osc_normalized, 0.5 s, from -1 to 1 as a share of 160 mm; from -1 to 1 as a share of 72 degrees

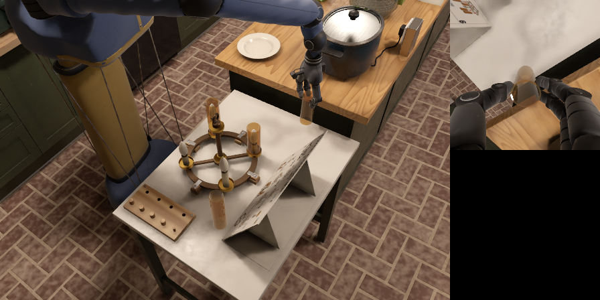R 870 136 176, 1 0 -100, -71 71 -1, 43, tips 0 -33 176, 15 31 178, -15 33 178. Base. Camera 1180 -999 1255, -34 54 -77, 88 46 -7

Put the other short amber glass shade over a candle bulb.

[-0.595, -0.295, 0.544, 0.000, 0.000, 0.000, 0.63, 0.000, 0.000, 0.000, 0.000, 0.000, 0.000, 0.000, 0.000, 0.000, 0.000, 0.000, 0.000]
